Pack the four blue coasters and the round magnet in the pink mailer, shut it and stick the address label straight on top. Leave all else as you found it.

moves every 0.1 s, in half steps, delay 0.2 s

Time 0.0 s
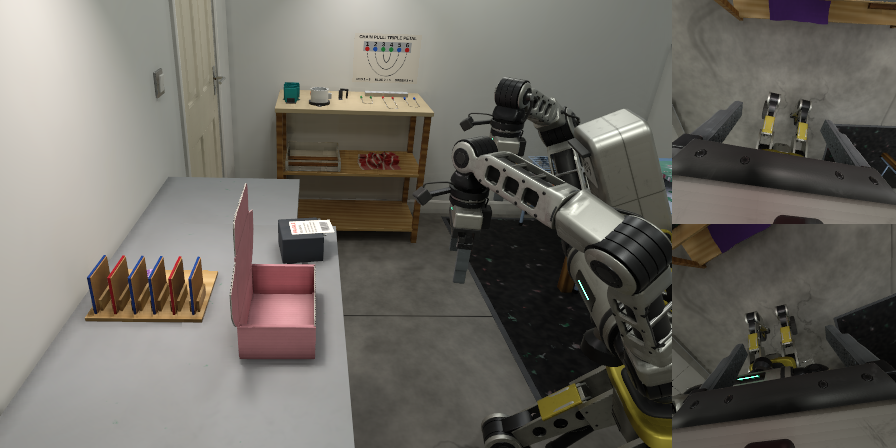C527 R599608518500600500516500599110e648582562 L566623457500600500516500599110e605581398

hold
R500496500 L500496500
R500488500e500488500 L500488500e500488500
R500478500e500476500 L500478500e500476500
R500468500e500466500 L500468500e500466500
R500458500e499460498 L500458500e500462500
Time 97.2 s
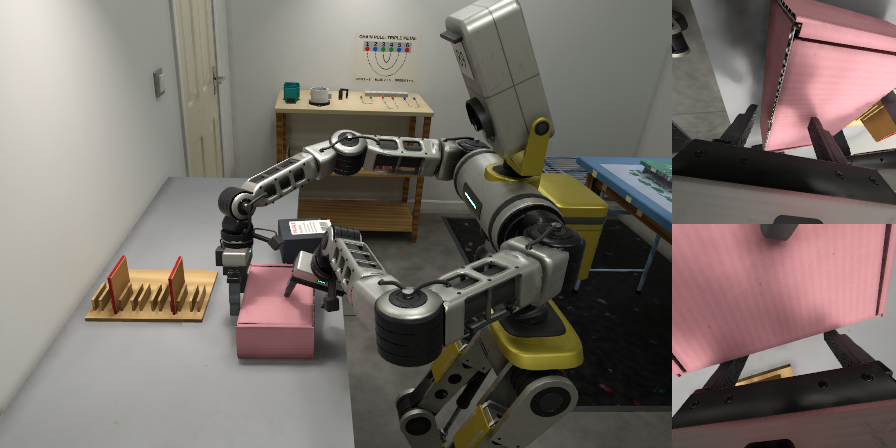C527 R458661475500598481503481402105e513592529 L493656473469585542406467498071e530601381

hold
R497476500 L503480500
R496448501 L504456499
R493418501e501482502 L503428498e502456496
R494404505497502500483e507450502 L503416495499496498496
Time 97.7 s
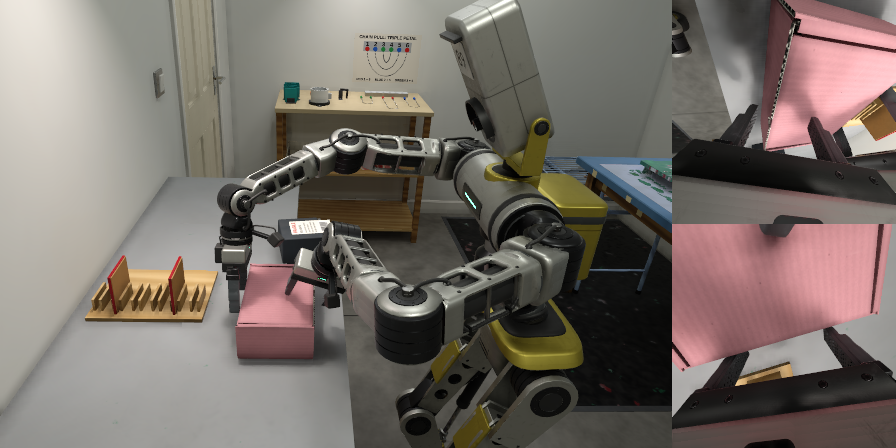C527 R457657475500598481503481402105e513592529 L494653473469586542406467498071e530600381

R510418525491510502500 L495430484498482494500
R526436543487514505500 L487454470499470488500
R537454560479518506476 L480470462499464486495
R546464571475524507500 L478480456498458484500
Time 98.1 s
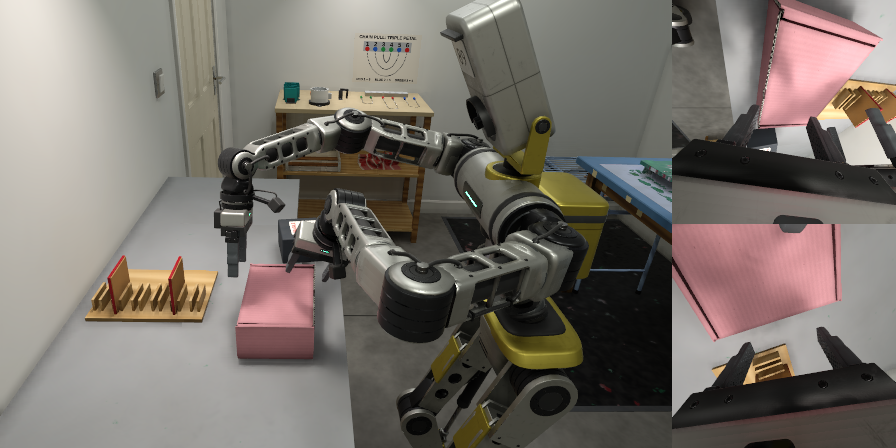C527 R458639478498597477499477403088e515581533 L493637470468587538405470489067e531590380

R555472579472526507480 L477488452498454484495
R563476590469526509500 L474488447498450481500
R569480598465528510496 L472488441498444478495
R573486603461526508500 L473486440497442480500
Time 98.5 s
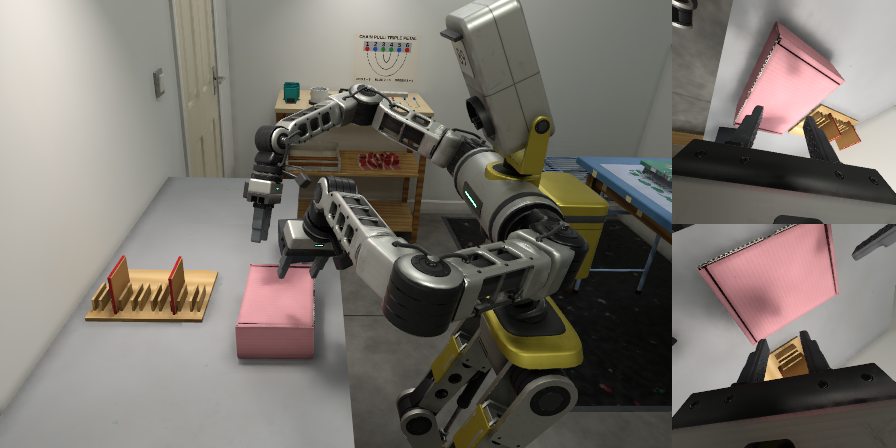C527 R469631494486591460484459410044e524573564 L488633460469591527411481459057e532587379

R573492603461524508496 L473486440497444480495
R571496604462522507500 L473488440496444478500
R571498604461520505500 L474488441497442477494
R573500606461520505500 L474484441497442480500
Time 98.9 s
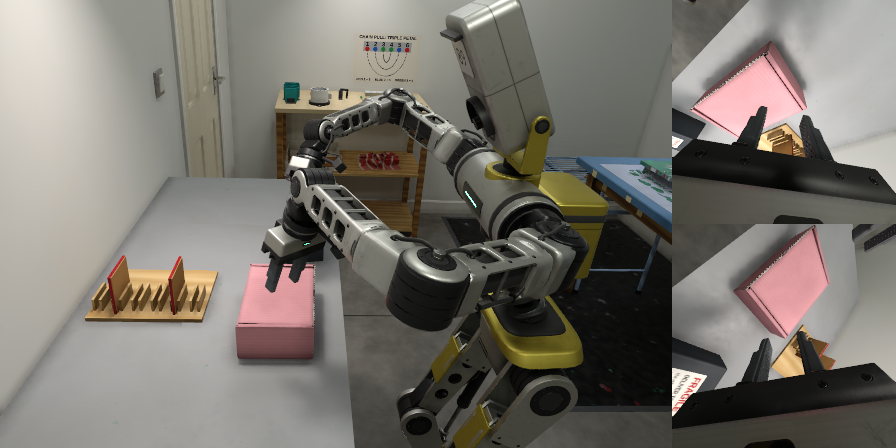C527 R484628517470575440472434431036e549580596 L482630447476596513435494424047e533584378

R571500607462518507500 L474484441497444480496
R572498608464514506500e658590498 L476486443497444480500
R572498608464512506497e641590476 L476488447497446480497e492486516
R571502607464510506497e620580462 L482488458498458484500
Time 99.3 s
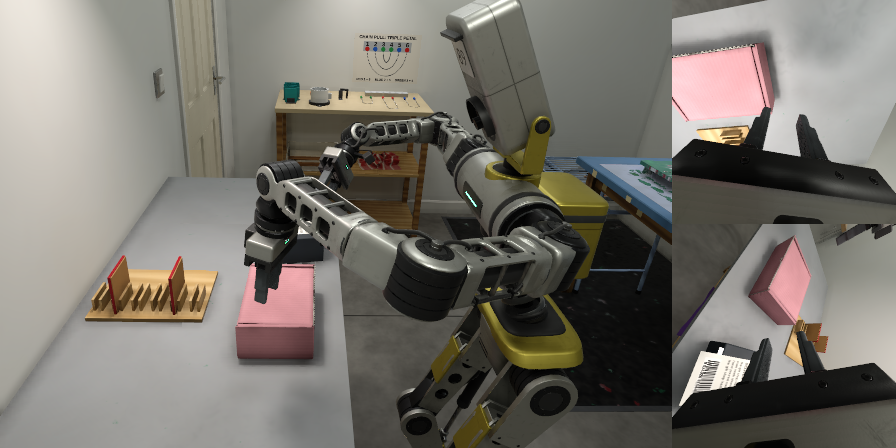C527 R500627540457553427467415458036e586600608 L477627434489599503473500404037e533582380

R570512602467508506500e597566455 L487490470499470488500
R551538575472508507500e563552461 L492498483498484494500
R526568540478506504500e533540471
R506588511485502504500e508534484
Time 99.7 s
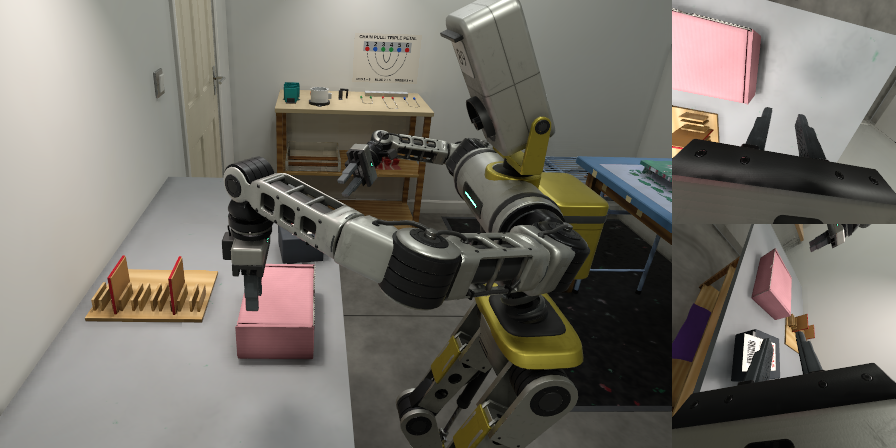C527 R515629562449530419470406484033e613618601 L473625425500600500502500400034e531580383

R493590491492500503500e491530492 L500500500
R489578486497500502500
R490558487498502501500
R495532494
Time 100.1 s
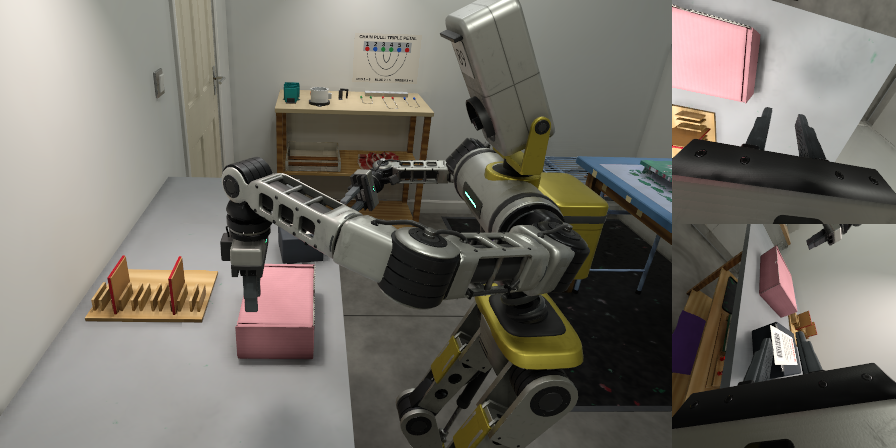C527 R516647563447520418472404494033e616626597 L473625425500600500502500400034e531580383

R499512498500500500500
hold
hold
R486498498
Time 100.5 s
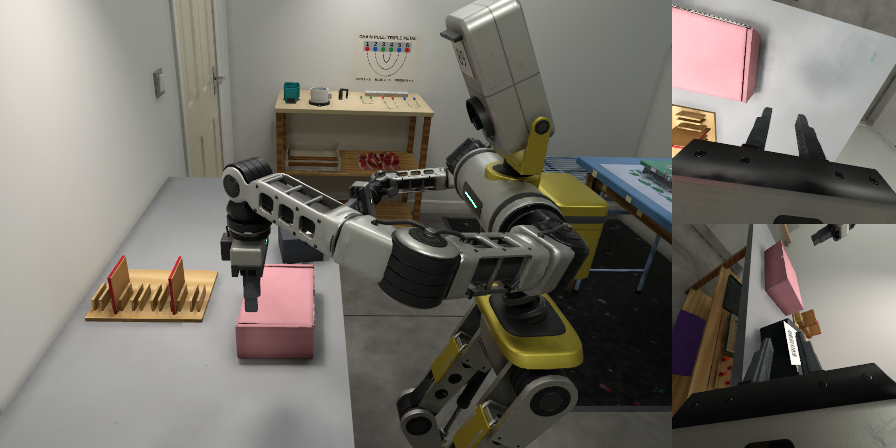C527 R515653562447519418473404495033e614628596 L473625425500600500502500400034e531580383

R473498495
R469498496e462450535 L500500500
R469498496e442396556
R469502493e441406544
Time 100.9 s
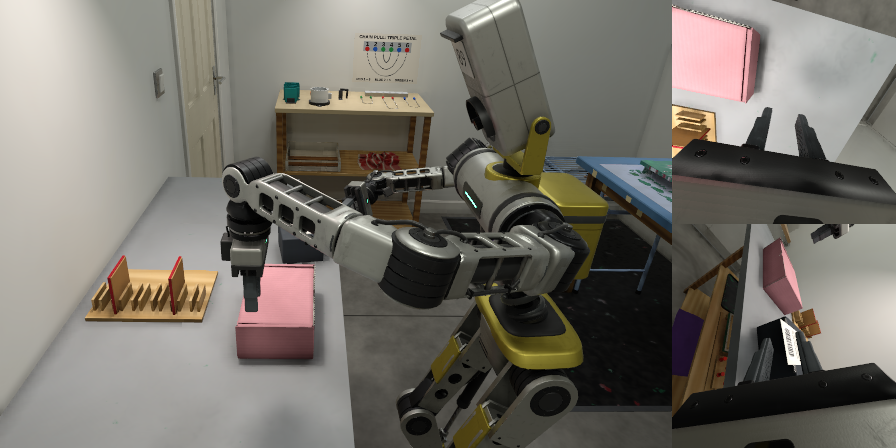C527 R511652561447519418473404495033e611628597 L473625425500600500502500400034e531580383

R469504493e447446524
R482502496e470476511
R494500499
hold
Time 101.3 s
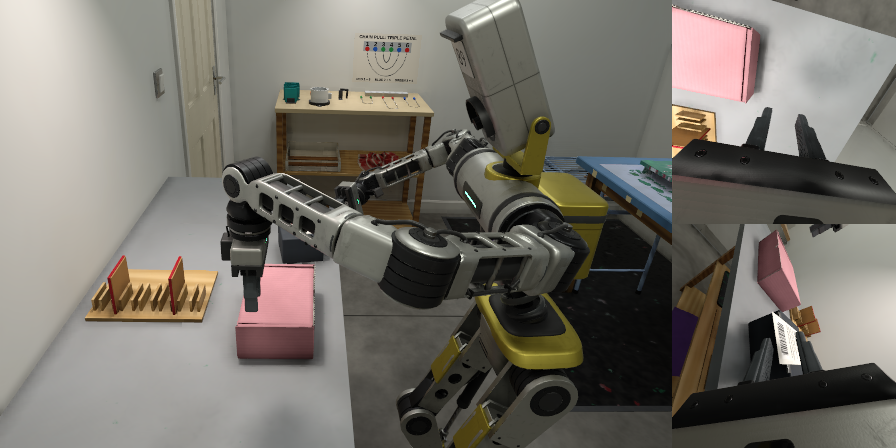C527 R505653560447519418473404495033e599611606 L473625425500600500502500400034e531580383

R500500500500500500467
hold
hold
hold
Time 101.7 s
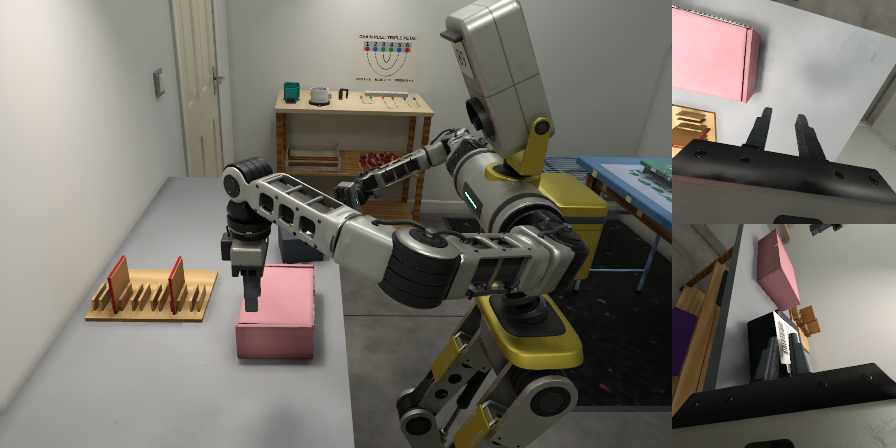C527 R504653560447519418473404495002e598610607 L473625425500600500502500400034e531580383

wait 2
Re498492501
Re491478505
Re487474505
Re487474505
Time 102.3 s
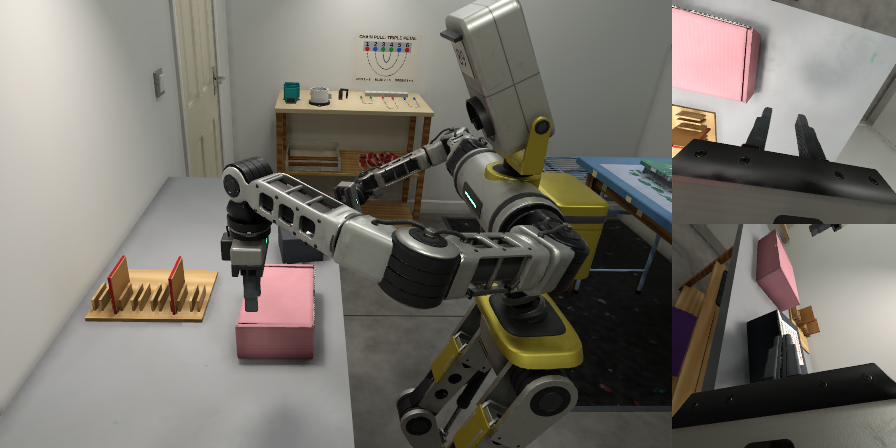C527 R504653560447519418473404495000e598609607 L473625425500600500502500400034e531580383

Re488476504
Re485480504
Re485480504
Re490482503
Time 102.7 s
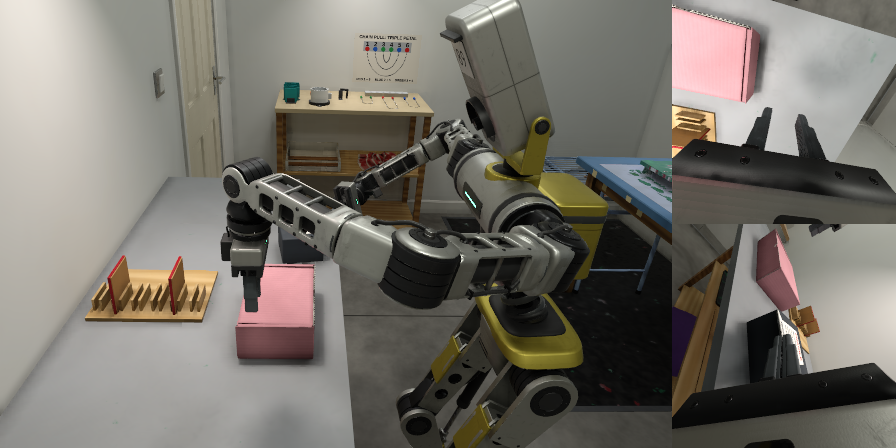C527 R504653560447519418473404495000e595604608 L473625425500600500502500400034e531580383

Re492484503
Re492486503
Re492488503
Re491486502
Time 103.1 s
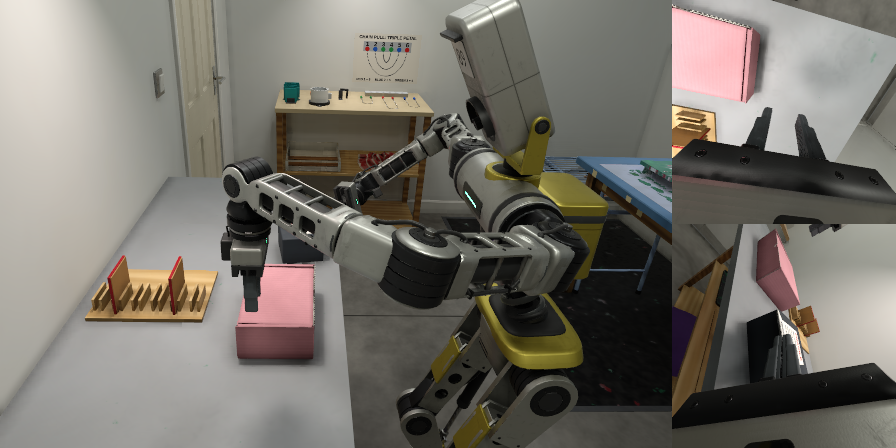C527 R504653560447519418473404495000e592600608 L473625425500600500502500400034e531580383

hold
Re493488501 Le501498502
hold
Re493488501 Le501498502
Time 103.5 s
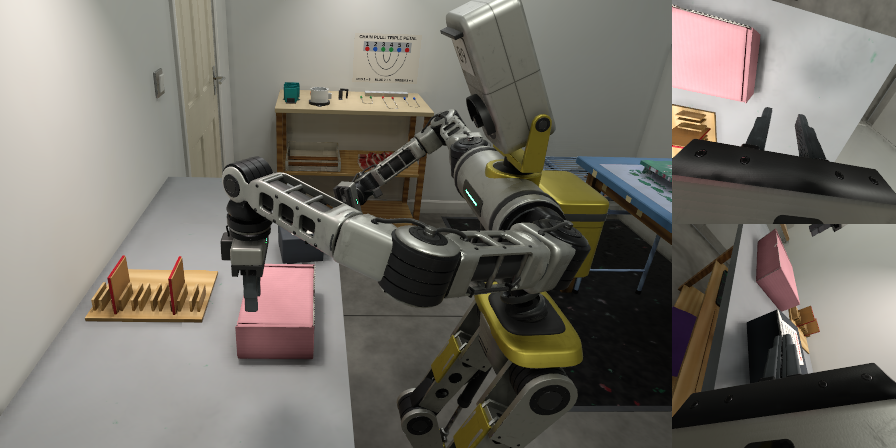C527 R504653560447519418474404495000e590598608 L473625425500600500502500400034e531579383

hold
Re493490498
Le497506500
Re492488499 Le497512500
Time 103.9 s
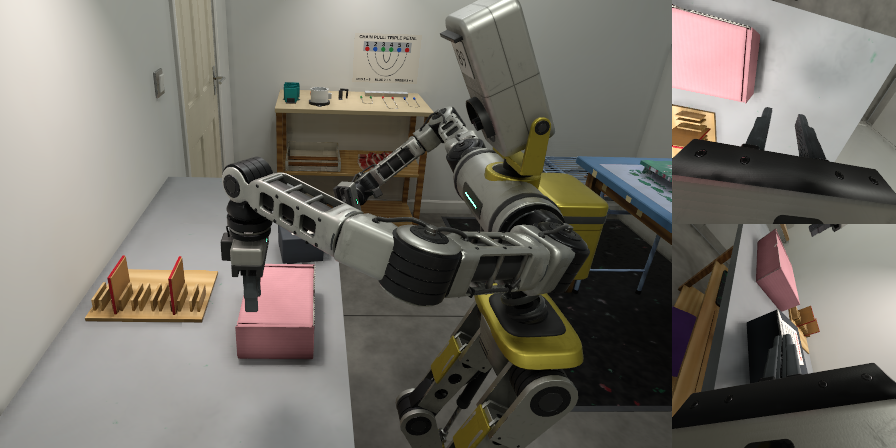C527 R504653560447519418473404495000e589596608 L473625425500600500502500400034e531579383

hold
Re490488497
hold
Re490490497
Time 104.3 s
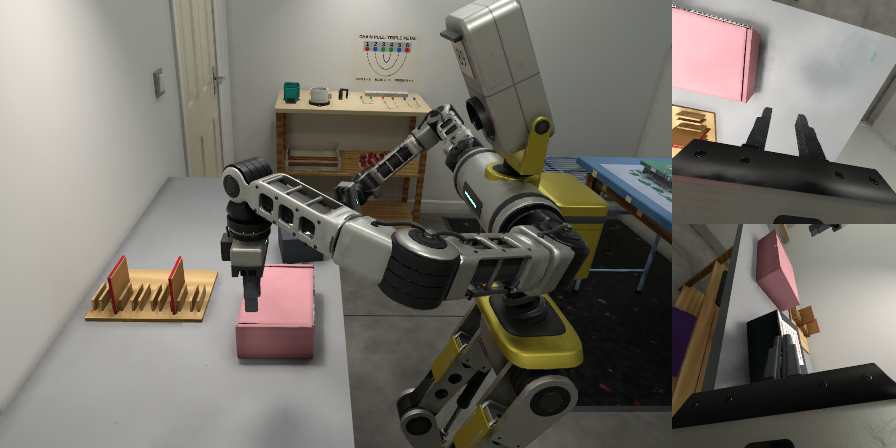C527 R504653560447519418473404495000e587594608 L473625425500600500502500400034e531580383

R500500500
R503486500e499482498
R503466500e508466497
R508448501
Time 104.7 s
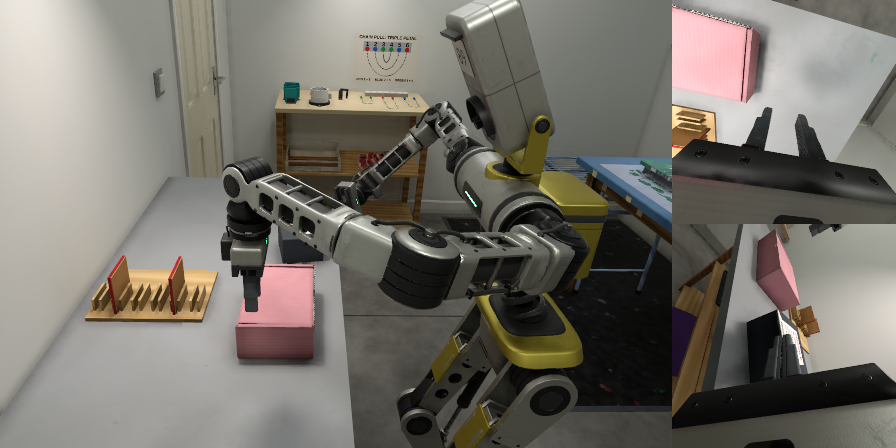C527 R504652560447519418473404495000e585592608 L473625425500600500502500400034e531580383

R511438501
R518428504
R528420501
R519432472500502500500
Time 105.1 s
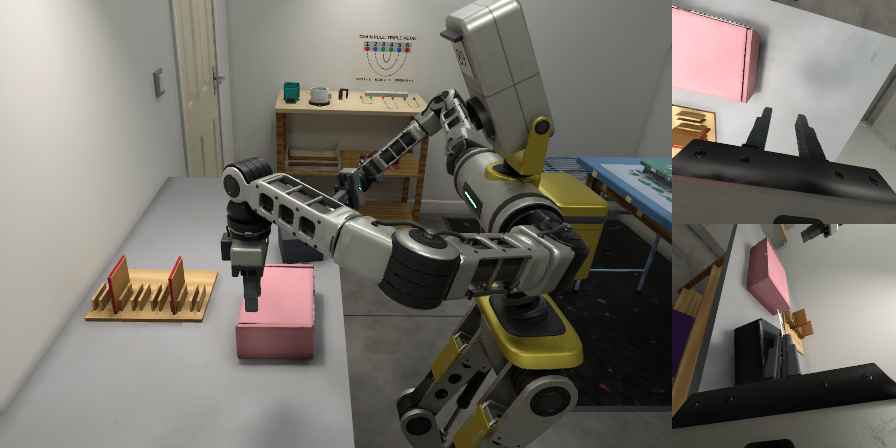C527 R506640560447520418473404495000e588583607 L473625425500600500502500400034e531580383

R498456436500504500500
R480478409498506501500
R470492397498506501500
R465500390500506500500
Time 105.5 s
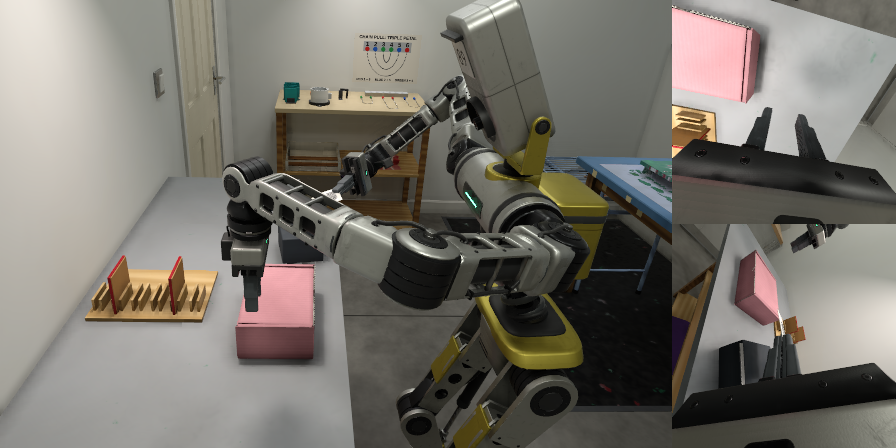C527 R508628551445520419473404495000e595572604 L473625425500600500502500400034e531580383

R462500390500506500500
R464500389500508500500 L495502514
R464500389500508500500 L493504533
R462500390500508500500 L489508554
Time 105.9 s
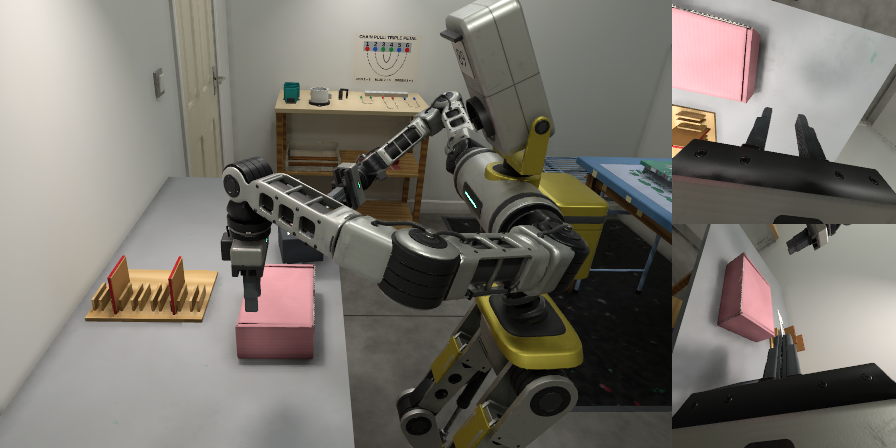C527 R501627527441519422473404497000e588584607 L473625425500600500502500400034e531580383

R462502390500508500500 L487512568
R460502391500508500500 L485512575
R462502390500506500500e401632420 L485510575
R467512399500506500500 L485510575
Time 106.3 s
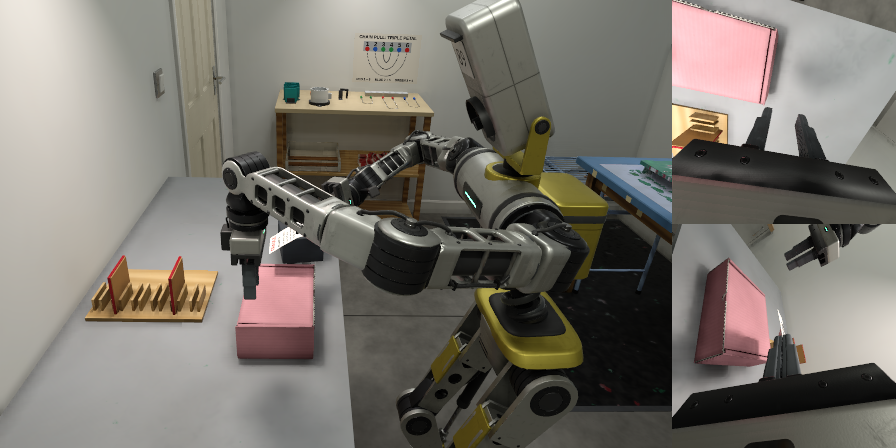C527 R493628503437519425473404498000e571612605 L471627438500600500502500400034e527581391

R472526415 L485512575
R478532436 L488510565
R483530452 L490508551
R492522471 L493504531
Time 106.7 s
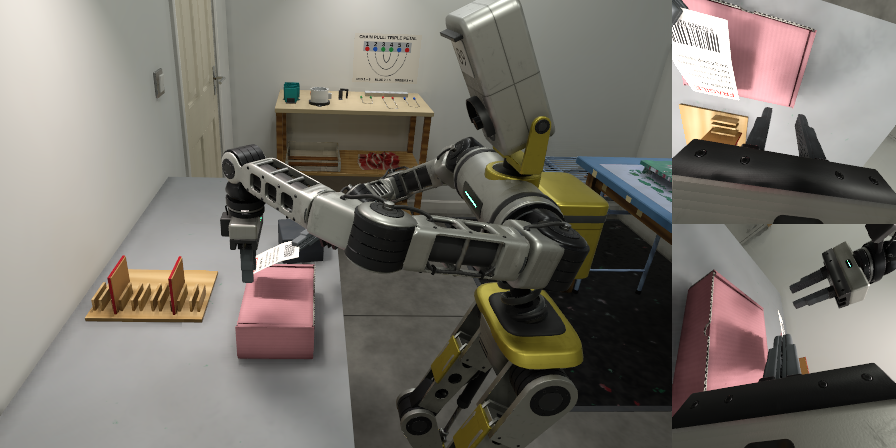C527 R486631482434519427473404499000e554636588 L467629455500600500502500400034e521581405

R499510488
hold
hold
R503516500 L502514516
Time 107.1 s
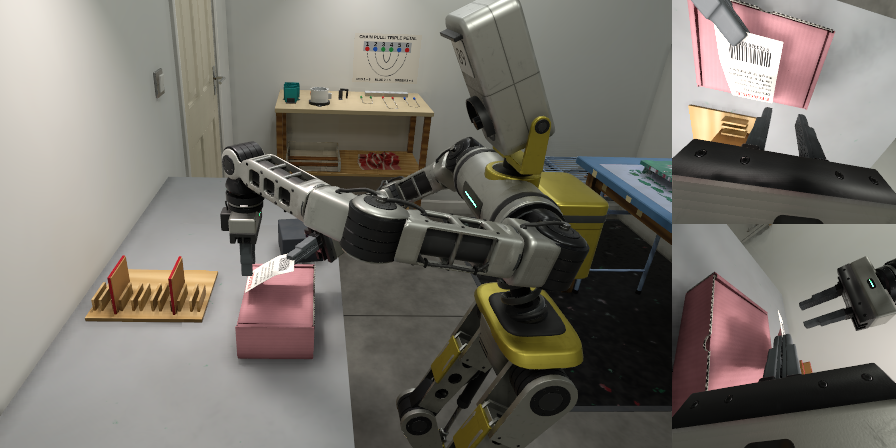C527 R485635477434519427473404499000e551642581 L466630460500600500502500400034e520582412

R508530501 L506530533
R513538500 L510544548
R513538500 L510552555
R513536500 L510554551
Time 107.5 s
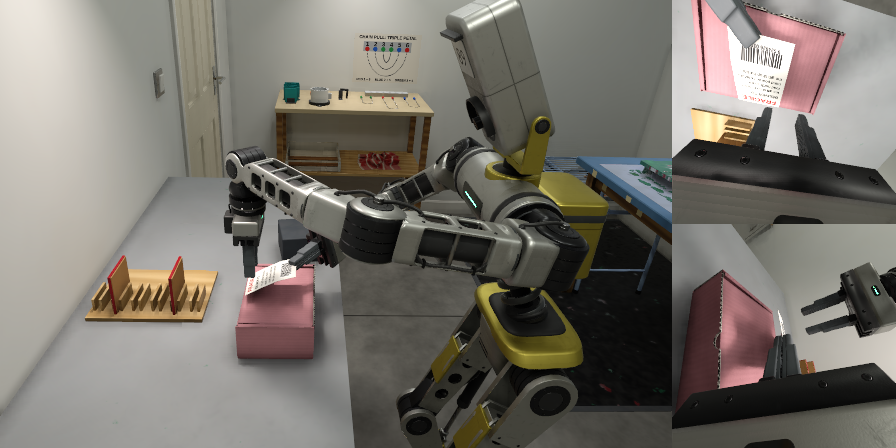C527 R486639477434519427473404499000e553643581 L467634465500600500502500400034e519583414

R513532500 L510552538
R513528500 L506550521
R510524500 L503546508
R506516501 L501536502
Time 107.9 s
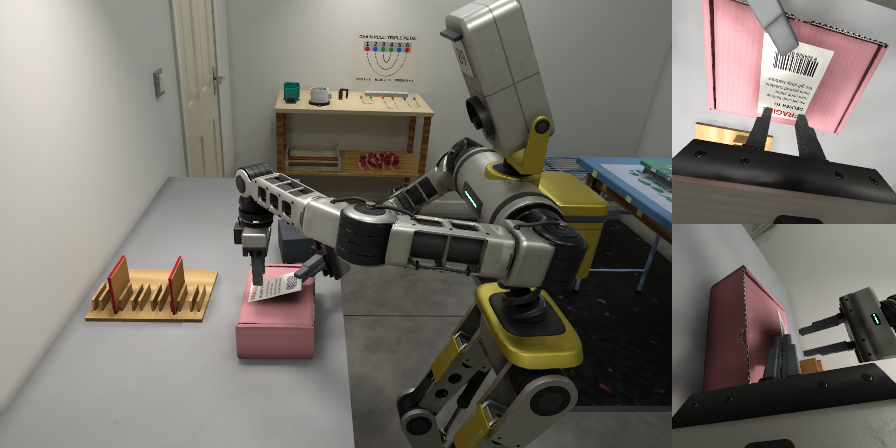C527 R489646477434519427473404499000e558647580 L469646475500600499502499400034e518589421

L500524500
L502518499
L500516500
hold
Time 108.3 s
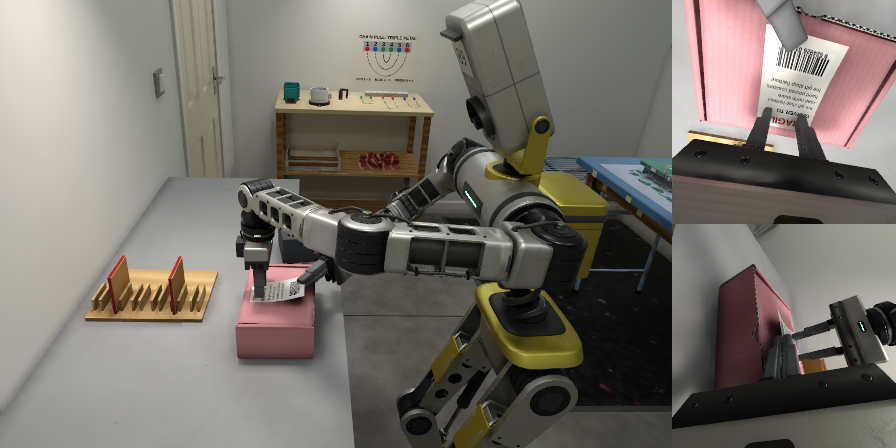C527 R490649477434519427473404499000e561649580 L469653475500600500502500400034e517593422

L500512500
hold
hold
R500496500500500500513
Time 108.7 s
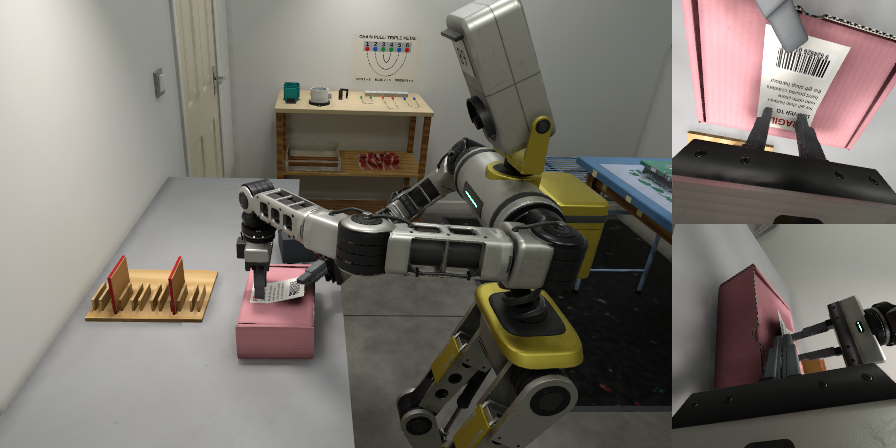C527 R490649477434519427473404499000e561649580 L469653475499600500502500400034e517594421

R503494500
R517496499
R532498502502500499500
R531498511511502494500
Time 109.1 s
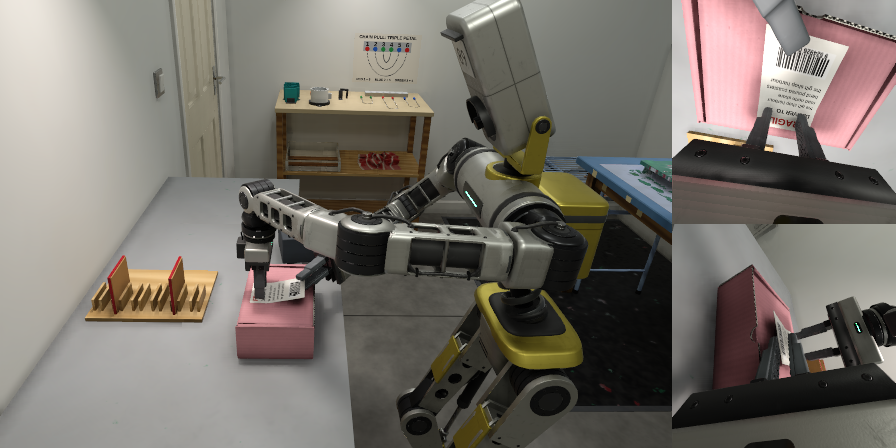C527 R491648477434519427473404499013e560649580 L469653475499600500502500400034e517594421

R526496517520504490507 L502510499
R519494524530506484500 L504496499
R512494531541508478504 L513482500
R510490538544508475500 L536478500
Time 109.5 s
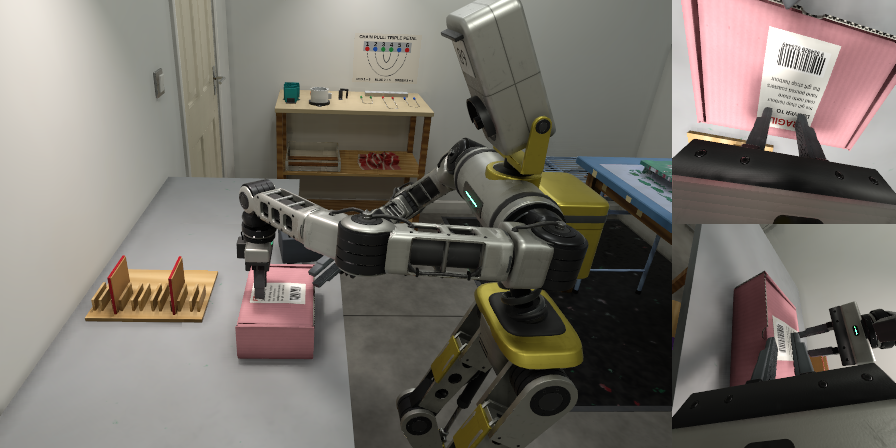C527 R498648480434531431467406490020e562647583 L469653475499600500502500400034e517594421

R511490543544506475507 L556490500
R508488555544504475500 L544506501e503490475
R502486570543504474507 L521516501
R497484584545504473500 L506520501
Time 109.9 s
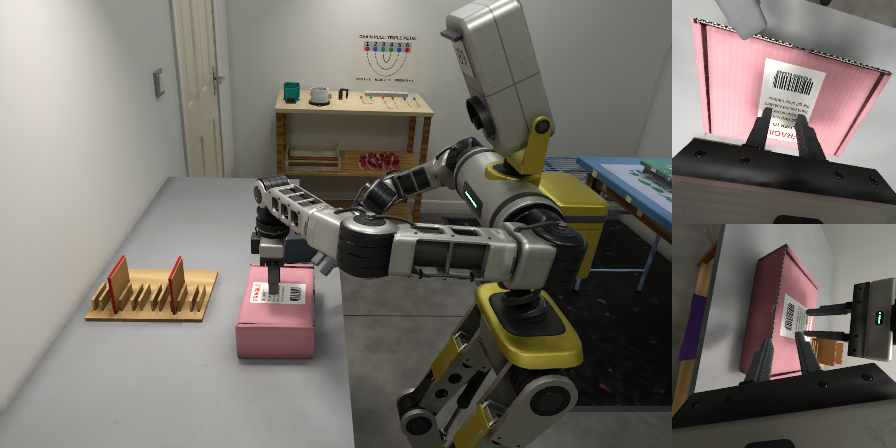C527 R500646489439562450451421463031e549637583 L478651475499600500502500400034e518591416

R498482591543504471508 L502520499
R497480594542504472500 L500512500
R497482594542504472504
R496484579536502477500e489454509
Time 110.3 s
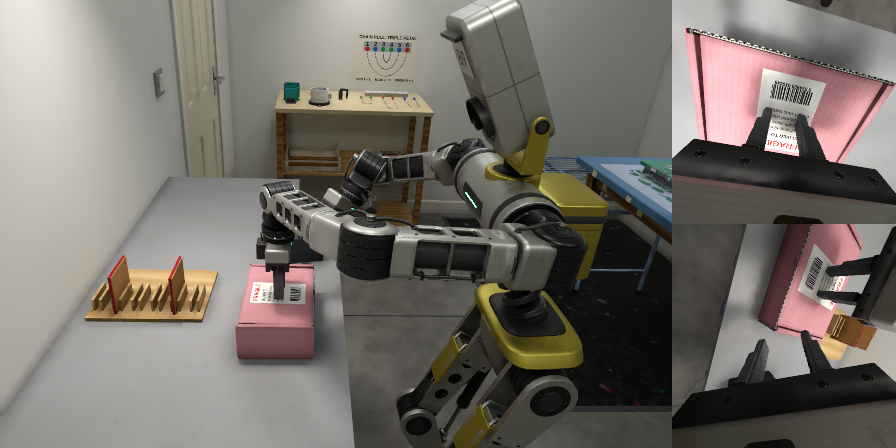C527 R500642508453585476436448443046e541624586 L479654475499600500502500400034e518591415

R497486558526502482500e492458509 L502508499
R498492532514502489500e495474504 L504494499
L513480500
R498500501 L534478501
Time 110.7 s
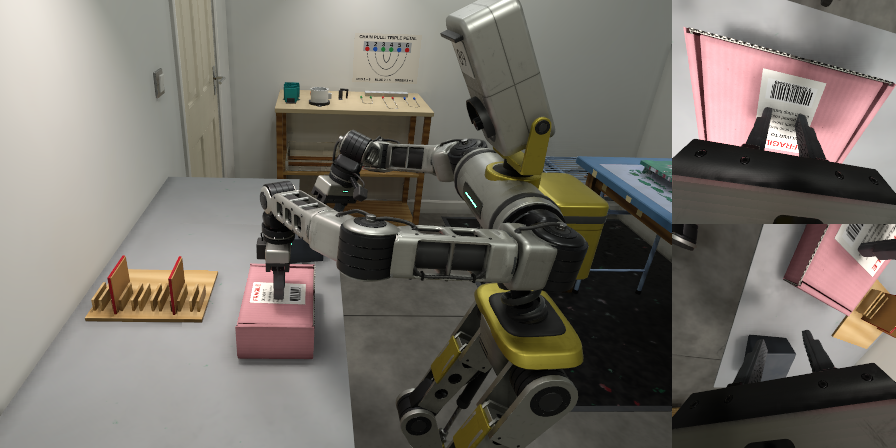C527 R500638523466594498429473435050e539614588 L479654475499600500503500400034e518591415

L552490502
L541506501
L517516499
L504522499
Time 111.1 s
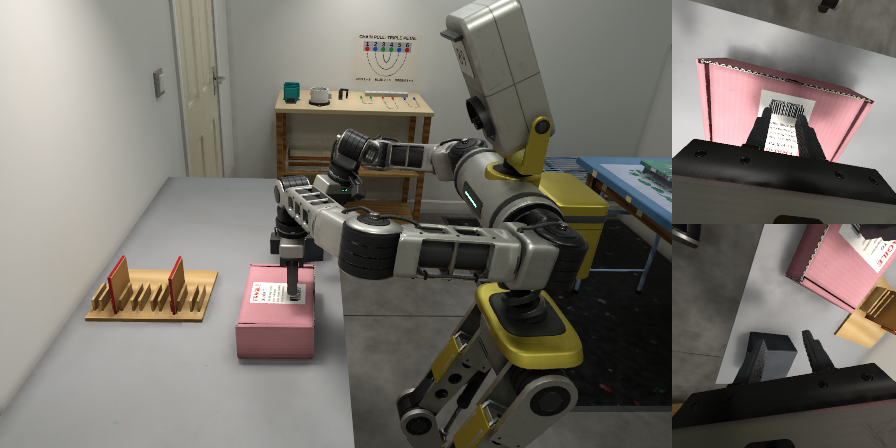C527 R499638524467594499429474435050e539613588 L488651476499600500502500400034e519589412

L501520502
L500514500
hold
hold
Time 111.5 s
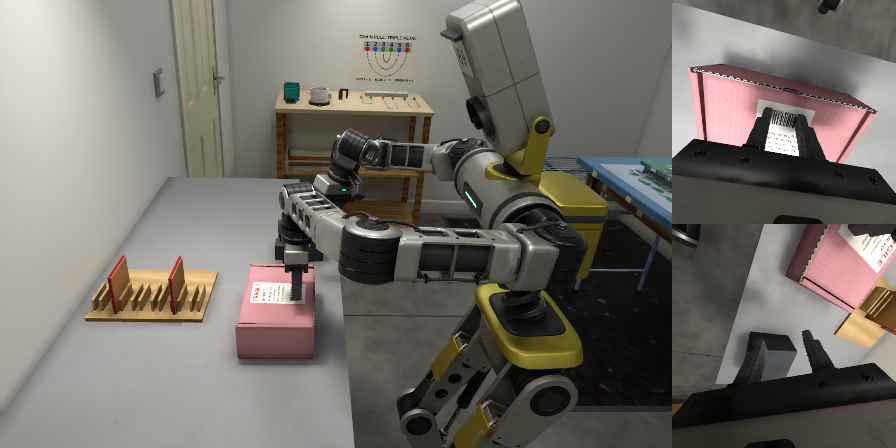C527 R499638523467594499429474435050e539613588 L489654476499600500503500400033e519590411

hold
hold
R497502500
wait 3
L500490500
L499468498499500498503
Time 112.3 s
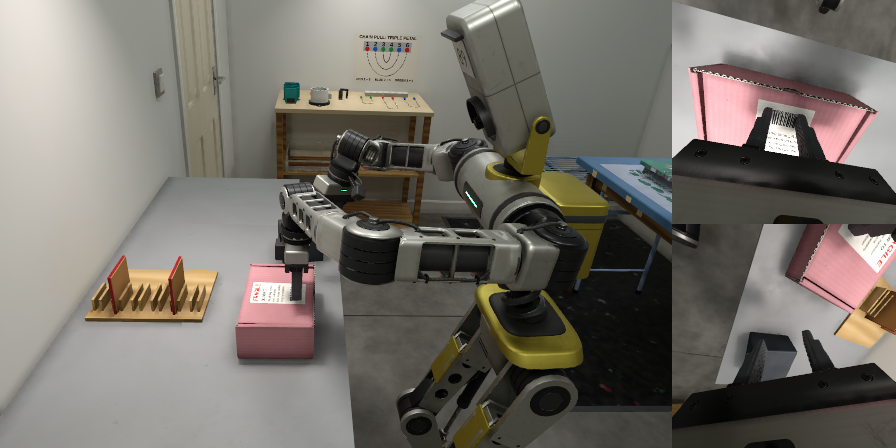C527 R499638523467594499429474435050e539613588 L489654476499600500503500400033e519590410

L497440490
L496426472500500500511
R500500500 L492428441
L487436416502500499510
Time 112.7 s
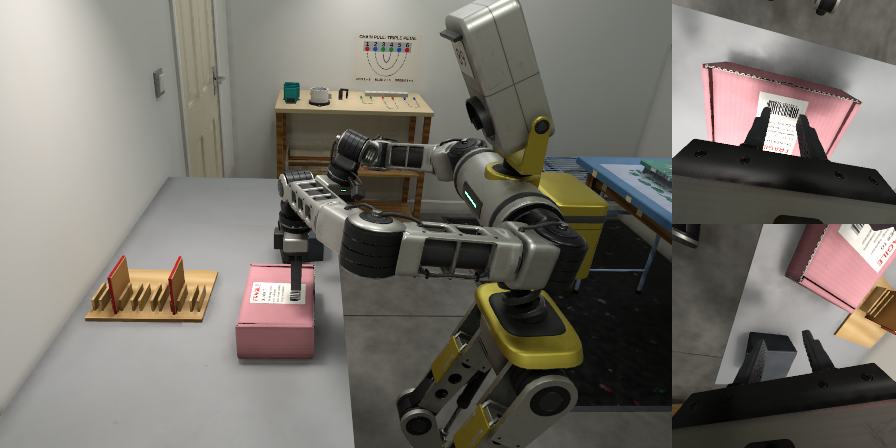C527 R499639524467594499429474435050e539613588 L488645474500600499502499400047e519587410

L486442404
L485446403500500500509
L485450410
L487454419499500498504
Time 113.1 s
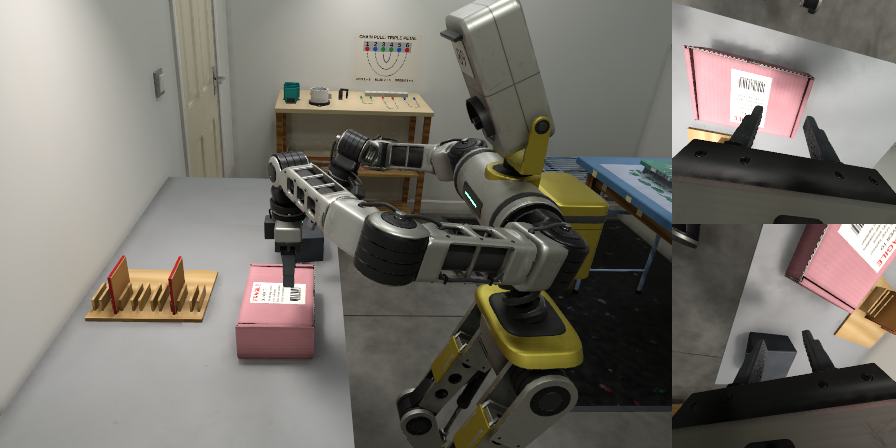C527 R499639523467594499429474435050e539613588 L486631455500600500503500400067e524581397

L490464439
L494476459
L497490480
hold
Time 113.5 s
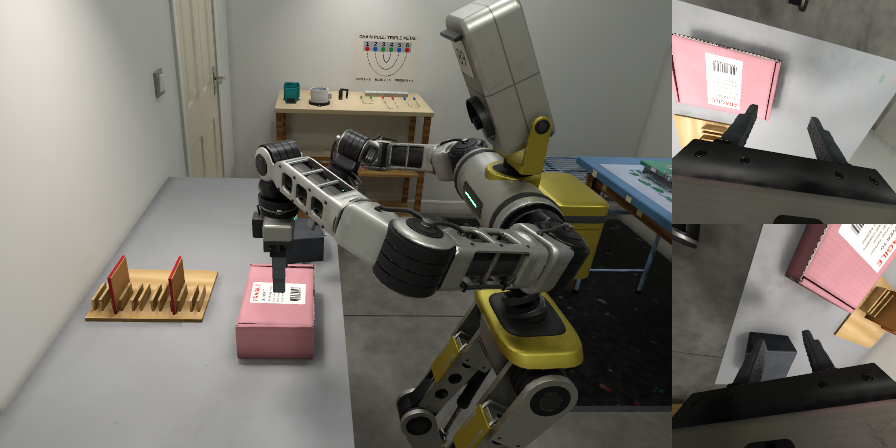C527 R499639523467594499429474435050e539613588 L483622440500600500502500400070e530578386

L500500500
hold
hold
hold
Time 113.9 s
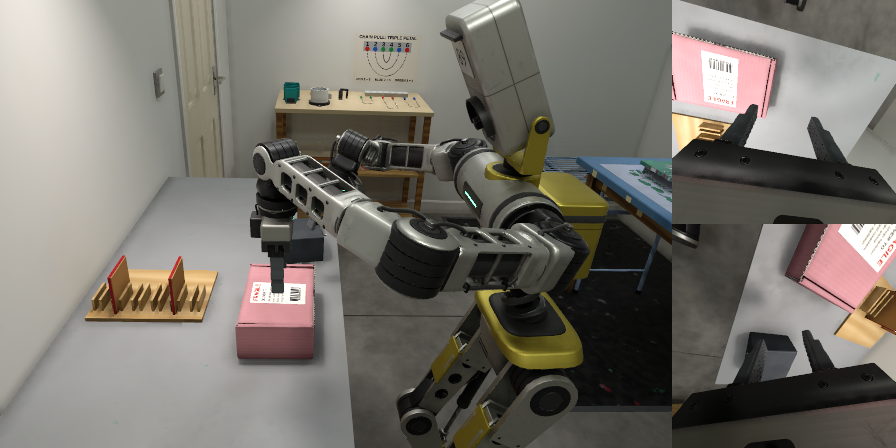C527 R499639524467594499429474435050e539613588 L483621438500600500503500400070e531578385

hold
hold
hold
hold
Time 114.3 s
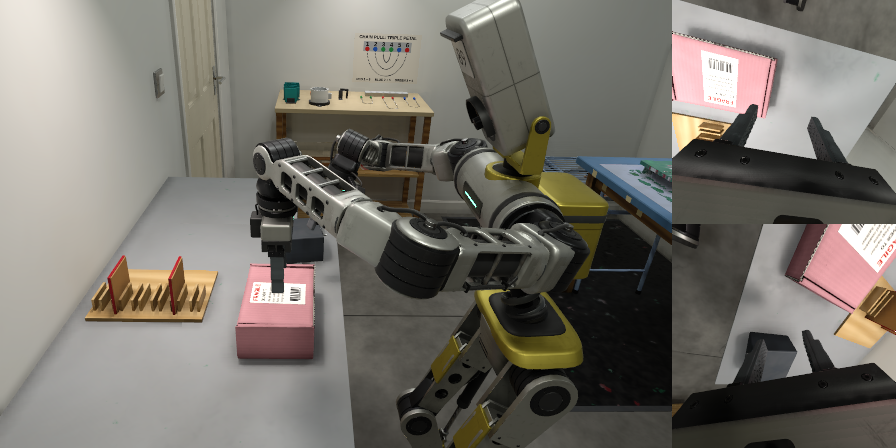C527 R499639523467594499429474435050e539613588 L483621438500600500503500400070e531578385

done
